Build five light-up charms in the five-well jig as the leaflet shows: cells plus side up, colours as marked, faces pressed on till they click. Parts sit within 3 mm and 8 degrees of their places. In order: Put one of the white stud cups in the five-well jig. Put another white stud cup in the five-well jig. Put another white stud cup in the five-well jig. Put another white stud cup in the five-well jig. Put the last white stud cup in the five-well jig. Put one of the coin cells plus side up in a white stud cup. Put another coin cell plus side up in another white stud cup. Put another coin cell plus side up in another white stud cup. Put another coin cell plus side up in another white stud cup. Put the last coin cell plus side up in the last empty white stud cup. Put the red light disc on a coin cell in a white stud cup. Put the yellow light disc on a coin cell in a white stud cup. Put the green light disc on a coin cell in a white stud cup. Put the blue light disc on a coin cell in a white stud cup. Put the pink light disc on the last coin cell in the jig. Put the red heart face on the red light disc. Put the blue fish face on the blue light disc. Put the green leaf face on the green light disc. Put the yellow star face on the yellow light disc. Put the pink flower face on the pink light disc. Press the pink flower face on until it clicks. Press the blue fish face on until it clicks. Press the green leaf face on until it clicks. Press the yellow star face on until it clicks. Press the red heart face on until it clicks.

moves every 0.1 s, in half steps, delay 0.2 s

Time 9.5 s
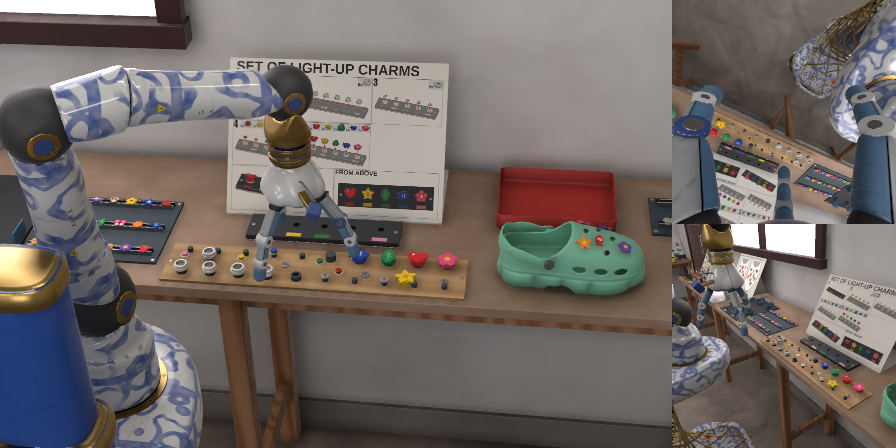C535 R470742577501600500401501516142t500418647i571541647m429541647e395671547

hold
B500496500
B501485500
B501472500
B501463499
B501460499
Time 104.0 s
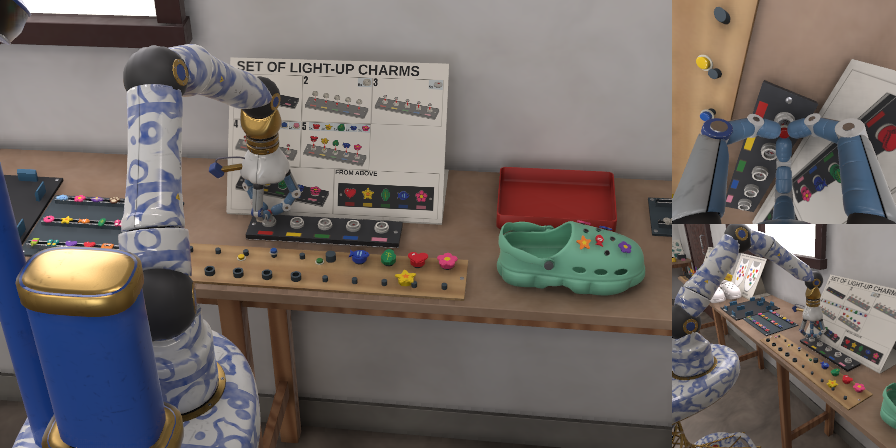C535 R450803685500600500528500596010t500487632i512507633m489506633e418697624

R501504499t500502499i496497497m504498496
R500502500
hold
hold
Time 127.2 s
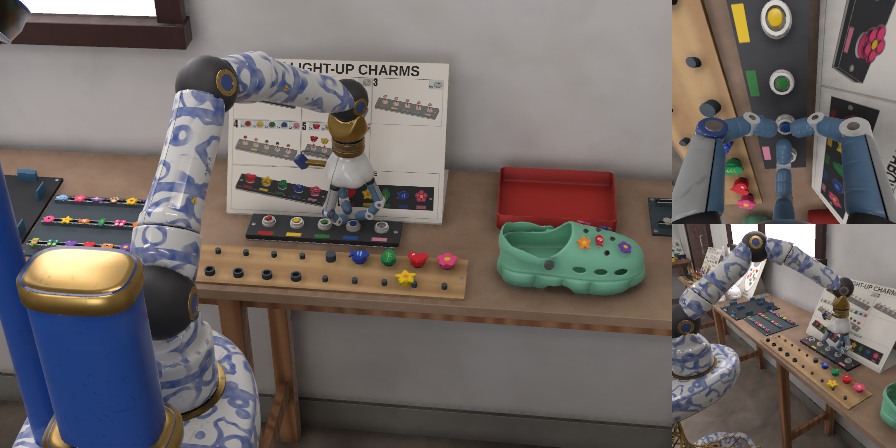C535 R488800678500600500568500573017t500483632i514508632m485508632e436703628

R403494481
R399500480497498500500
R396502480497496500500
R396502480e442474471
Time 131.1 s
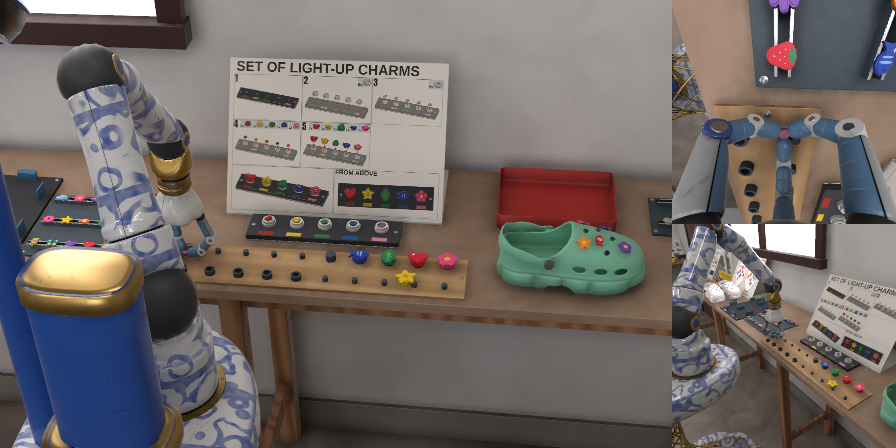C535 R411809665500600500560500580010t500487633i511506633m488507633e397688610

R527446503500498500500e510480477
R556450508
R581464512
R601484514
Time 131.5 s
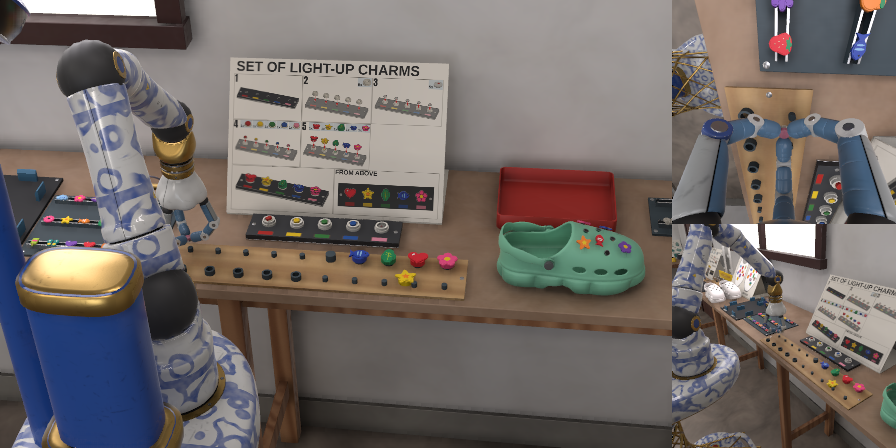C535 R415799665500600500560500580010t500487633i511506633m488507633e399684606

R610498517
R610502517
R611502515
R611504515501500501500
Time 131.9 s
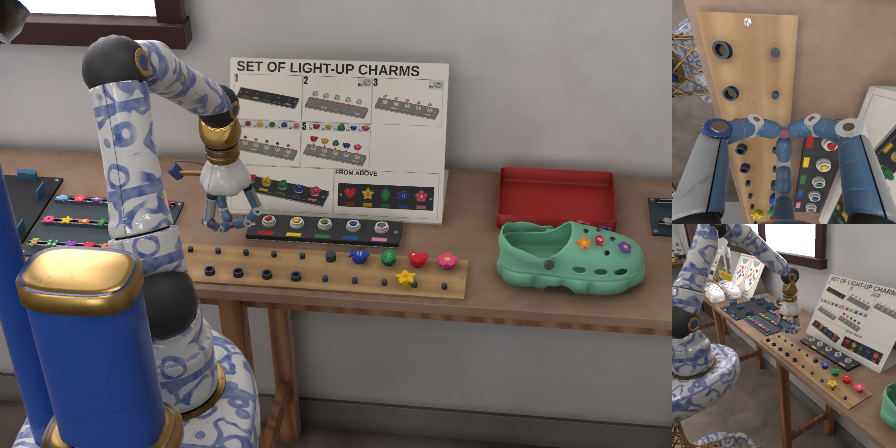C535 R437796668500600500560500580010t500487633i511506633m488507633e407684609

R611504515
R611504515
R611504515e550534535
R611504515501502499500
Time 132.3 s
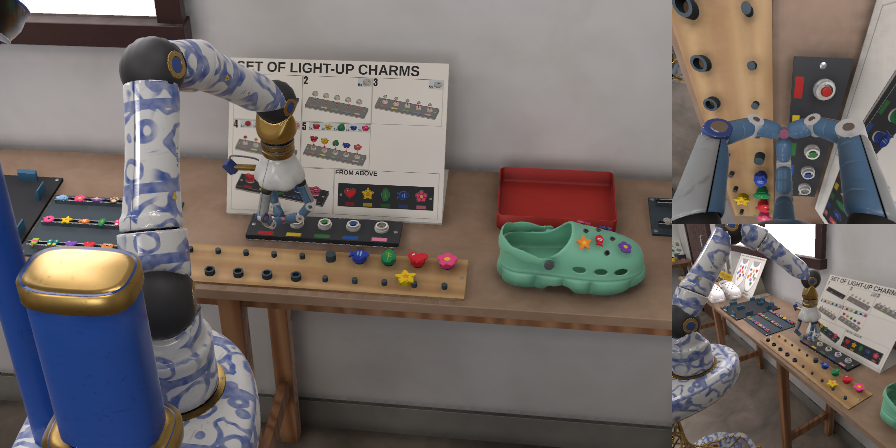C535 R461797672499600500560501580010t500487633i511506633m488507633e419689616

R610504517
R611504515
R600504513
R583502511
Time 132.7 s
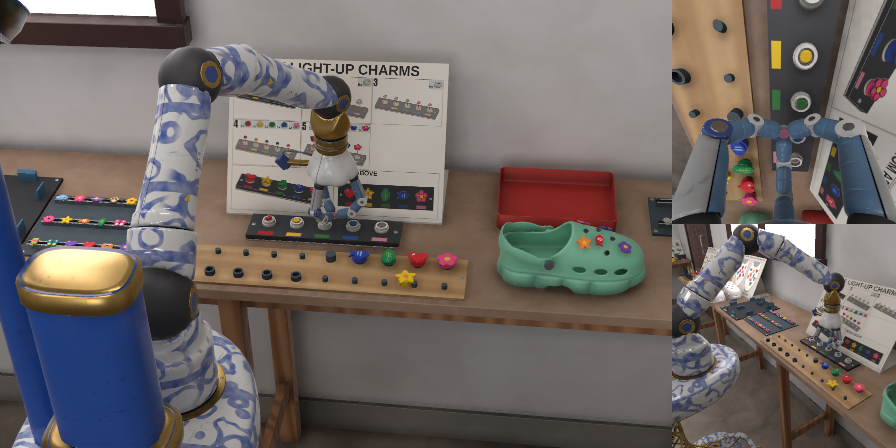C535 R484798675499600499560501580010t500487633i511506633m488507633e431697624

R564500507
R546500507
R527500503
R511498502
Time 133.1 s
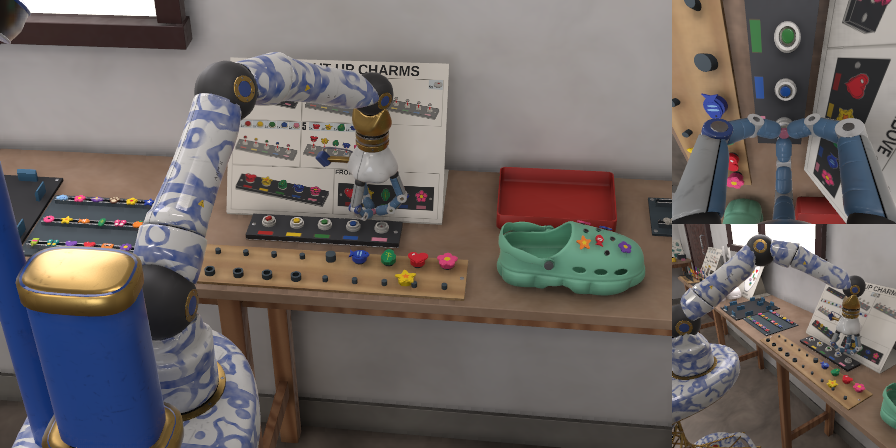C535 R501798677500600499560501580010t500487633i511506633m488507633e443705627

R503498500
hold
hold
R500510497
R503520494
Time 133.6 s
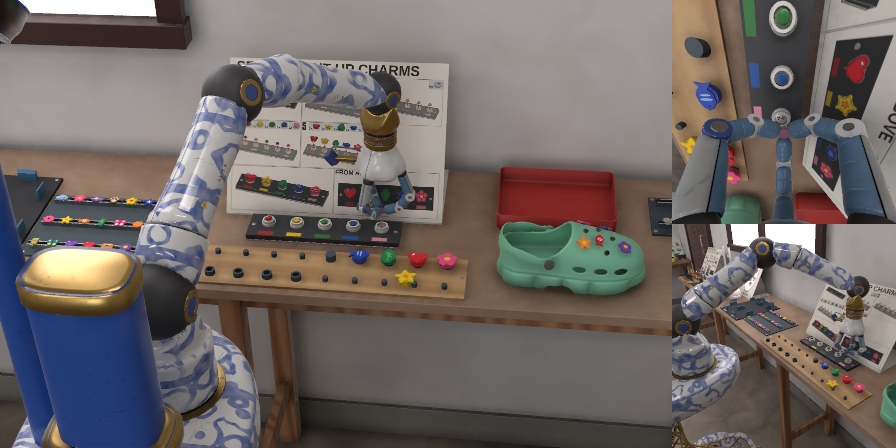C535 R503798677500600500560500580010t500487633i511506633m488507633e446707628

R503524494
R501522496503500500500
R499520499
R500514500
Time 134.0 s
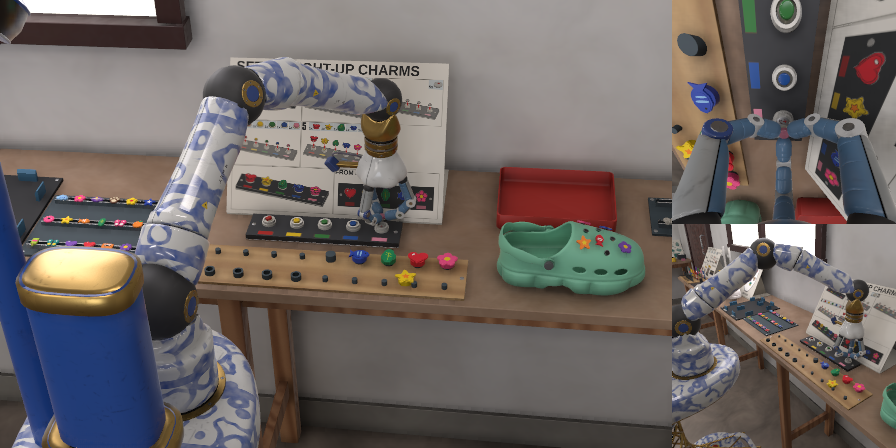C535 R503801677500600499560500580010t500487633i511506633m488507633e446708628

R500508500
R500504500
R500502500
hold
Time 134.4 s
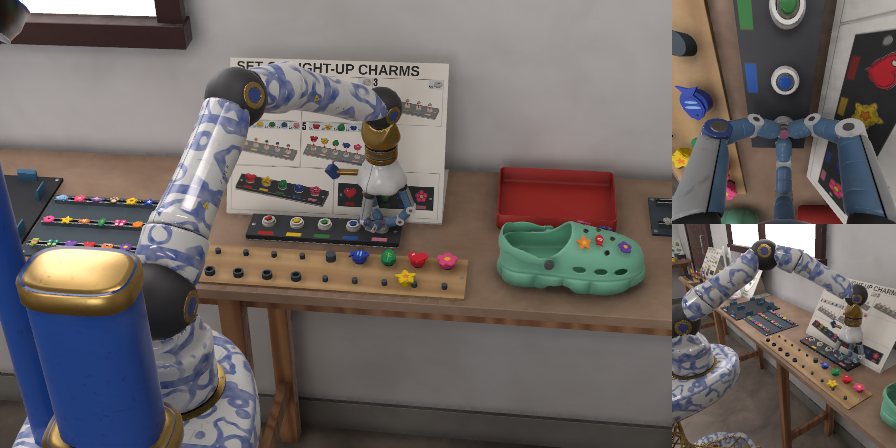C535 R503805676500600501560499580010t500487633i511506633m488507633e446709628

hold
Rt500501499i498499499m502499499
Rt500500501i499500500m501500500
Rt500499500i501501500m499501500
R500500500t500498500i502501500m498501500
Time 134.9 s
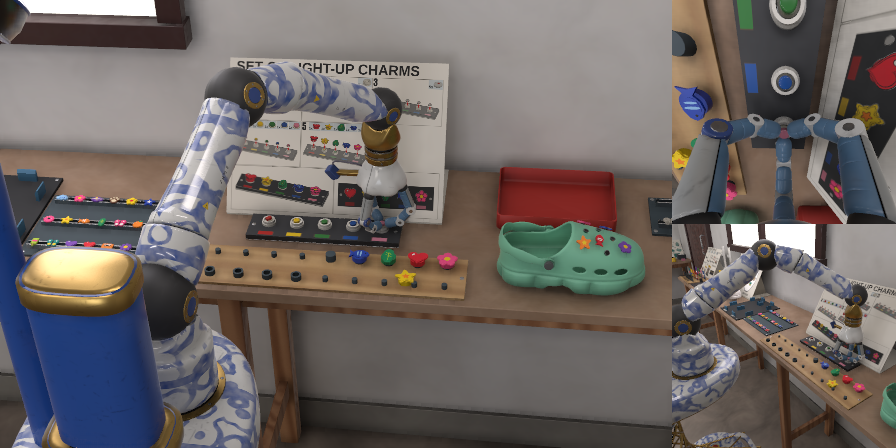C535 R503805676500600501560499580010t500487632i511506633m488507632e447709628

R500492500t500497500i503502500m497502500
R500484500500498500500t500496500i503502500m497502500
R503474497500492500500t500492500i507504500m493504500
R505470491500484500500t500493500
